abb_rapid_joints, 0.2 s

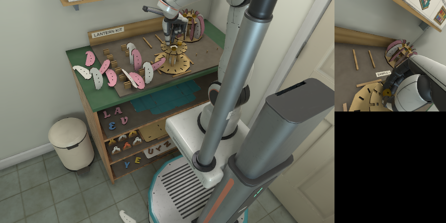R joints -2 5 120 -58 45 70, 595 -65 1010, 0 1 -100, 68 -73 0, 14, tips 21 48 177, 34 84 179, 9 83 177, -14 57 89, -30 56 80. Torso joints 533. Base. Camera -336 526 1699, 55 -37 -75, -49 -87 7
MoveAbsJ [-2.0,4.6,120.0,-57.6,44.9,70.3], vmax, fine, tool0;
g_MoveTo 14.0;
Set_thumb [21.0,48.4,176.5];
Set_index [34.0,84.4,178.6];
Set_middle [8.7,82.9,177.2];
Set_ring [-13.7,57.0,89.3];
Set_little [-29.8,56.1,80.2];
Set_torso [533.0];
Set_base [0.0,0.0,0.0];

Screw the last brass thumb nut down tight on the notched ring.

MoveAbsJ [-6.0,11.1,112.0,-62.2,65.3,83.0], vmax, fine, tool0;
g_MoveTo 0.3;
Set_thumb [22.1,59.7,173.3];
Set_index [32.3,77.2,176.6];
Set_middle [8.3,80.0,175.8];
Set_ring [-13.7,57.0,85.3];
Set_little [-28.8,56.5,77.1];
Set_base [0.1,-0.1,0.0];
